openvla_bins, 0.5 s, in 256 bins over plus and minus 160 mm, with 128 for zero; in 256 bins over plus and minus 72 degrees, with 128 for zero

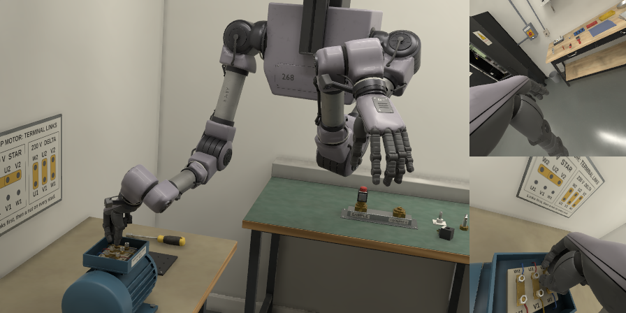R -333 229 1617, -7 96 26, -60 -25 76, 11, tips 14 34 124, 22 61 125, 5 59 125, -11 40 63, -27 37 58. L 249 23 1095, -7 96 26, -24 -27 93, 96, tips 15 12 123, 26 -105 124, 5 -106 125, -16 -106 122, -40 -102 103. Base. Camera 883, 7 -96 -26

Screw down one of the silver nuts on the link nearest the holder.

132 125 139 132 76 115 34 128 128 128 128 128 128 128 129 128 128 128 129 128 128 128 128 128 128 128 128 128 255 128 128 128 128 128 128 128 128 128 128 128 128 128 128 128 128 128 128
